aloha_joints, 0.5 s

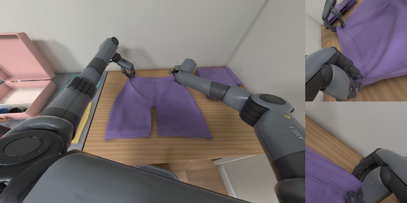R joints 72 28 -80 66 42 -44 60, 761 -1 25, 14 4 -99, 96 23 15, 26, tips 17 25 123, 25 68 125, 6 68 124, -14 68 121. L joints 55 40 -17 45 80 -90 -75, 680 336 33, 1 0 -100, -24 97 0, 0, tips 17 -43 121, 24 -58 125, 6 -58 124, -13 -52 121. Torso joints 550. Base. Head 14 52. Camera 123 18 518, 60 15 -79, 24 -97 0
[0.967, 0.696, -0.291, 0.788, 1.401, -1.570, -1.316, 0.00, 0.017, -0.043, 0.121, 0.024, -0.058, 0.125, 0.006, -0.058, 0.124, -0.013, -0.052, 0.121, 1.261, 0.489, -1.392, 1.144, 0.738, -0.761, 1.047, 0.27, 0.017, 0.025, 0.123, 0.025, 0.068, 0.125, 0.006, 0.068, 0.124, -0.014, 0.068, 0.121, 0.550, 0.000, 0.000, 0.000, 0.244, 0.909]

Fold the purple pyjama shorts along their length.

[0.966, 0.696, -0.291, 0.790, 1.401, -1.570, -1.315, 0.00, 0.022, -0.072, 0.105, 0.023, -0.034, 0.114, 0.006, -0.047, 0.119, -0.013, -0.052, 0.121, 1.308, 0.370, -1.390, 0.914, 0.853, -0.702, 0.915, 0.29, 0.016, 0.025, 0.123, 0.025, 0.068, 0.124, 0.006, 0.069, 0.124, -0.014, 0.069, 0.121, 0.550, 0.000, 0.000, 0.000, 0.245, 0.909]
